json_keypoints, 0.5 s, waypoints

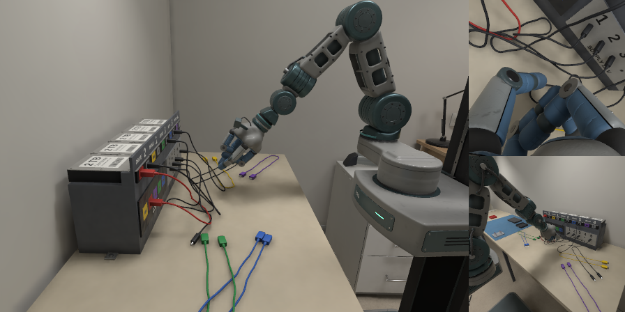R 530 -194 112, 66 -3 -75, -4 -100 0, 8, tips 0 -13 158, -23 0 95, 0 14 158, 16 0 125. Base. Camera 574 665 434, -9 -94 -33, -100 8 3
{"arm": {"points": [451.0, -191.1, 201.8, 530.6, -180.2, 111.6, 529.4, -208.3, 111.5], "thumb": [0.0, -13.5, 157.5], "index": [-22.5, 0.0, 94.9], "middle": [0.0, 13.7, 157.6], "ring": [16.1, 0.0, 124.9]}, "base": [0.0, 0.0, 0.000]}

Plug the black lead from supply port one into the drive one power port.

{"arm": {"points": [410.3, -47.8, 195.1, 473.7, -18.8, 96.4, 479.7, -46.3, 96.2], "thumb": [0.0, -13.7, 157.6], "index": [-22.7, 0.0, 96.3], "middle": [0.0, 13.3, 157.0], "ring": [18.2, 0.0, 123.0]}}
